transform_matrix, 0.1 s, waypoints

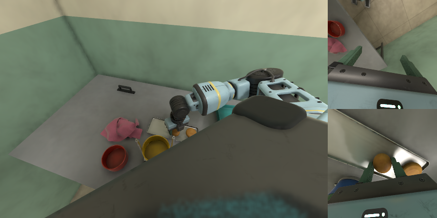R 361 -226 23, -1 0 -100, -9 -100 0, 48. L 331 436 344, 0 0 -100, 0 100 0, 110. Base. Head -29 52. Camera 144 -36 573, 54 -30 -78, -48 -88 0
right matrix: 0.996 -0.085 -0.006 0.361 -0.085 -0.996 -0.001 -0.226 -0.006 0.002 -1.000 0.023; gripper: 0.048
left matrix: -1.000 0.000 0.001 0.331 0.000 1.000 0.001 0.436 -0.001 0.001 -1.000 0.344; gripper: 0.110
base: 0.000 0.000 0.000
head: -0.500 0.901

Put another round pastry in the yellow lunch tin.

right matrix: 0.998 -0.070 -0.003 0.361 -0.070 -0.998 0.000 -0.224 -0.003 0.000 -1.000 0.035; gripper: 0.047
left matrix: -1.000 0.000 0.000 0.331 0.000 1.000 0.000 0.436 0.000 0.000 -1.000 0.344
head: -0.488 0.898
